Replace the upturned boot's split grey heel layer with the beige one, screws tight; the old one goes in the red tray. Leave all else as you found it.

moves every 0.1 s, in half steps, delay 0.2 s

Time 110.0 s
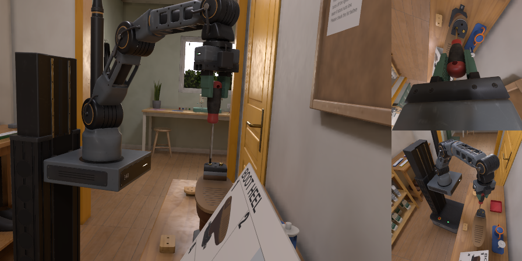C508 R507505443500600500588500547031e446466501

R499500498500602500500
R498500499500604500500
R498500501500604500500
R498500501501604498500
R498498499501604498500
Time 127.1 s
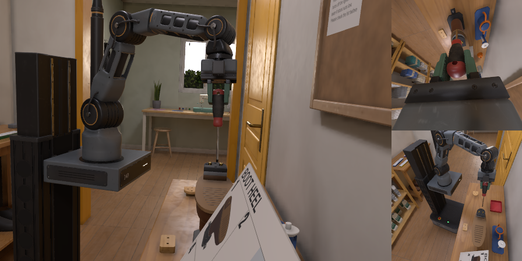C508 R511512468502597476599496490031e437455520

R512582566481488501500
R512582560480490503500
R511588555480490503500
R510594551480490503500
R509590542482492503500
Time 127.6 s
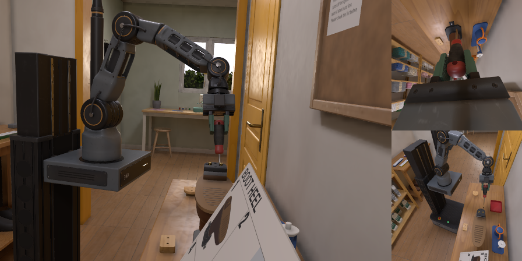C508 R514535486504591458600496501031e437454527

R506582529484492504500
R503570518487494502500
R500552508491496502500
R499536504
R498528514506500502500
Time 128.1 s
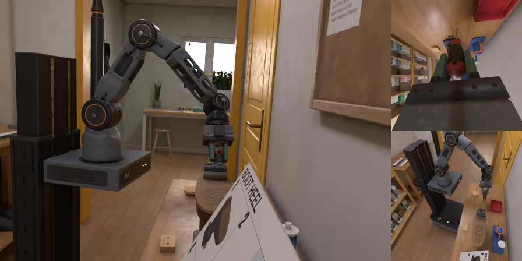C508 R515558494505583444600500509031e450459530

R498526529514500502500
R498534537520498502500
R497542541527500501500
R497546539527500501500
R496550534527500501500
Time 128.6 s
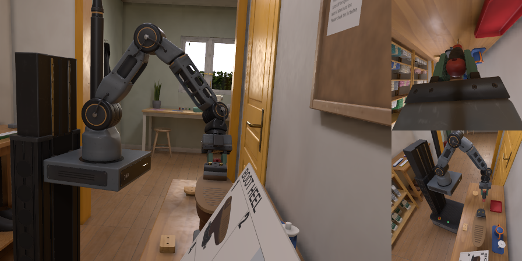C508 R515566501505587452599500510032e454461530

R497552532526500503500
R496552528526500503500
R497556524529500502500
R499556518527500502500
R498554514524500503500
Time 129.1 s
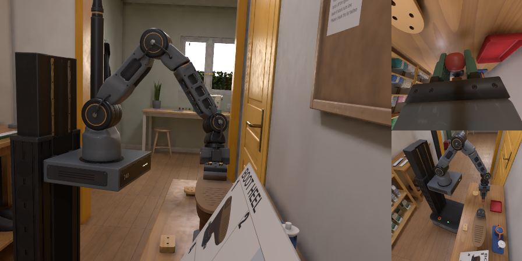C508 R514580510503596472600500510031e459465530

R499546510522500502500
R498536508518500501500
R499530504515500500500
hold
R500506500
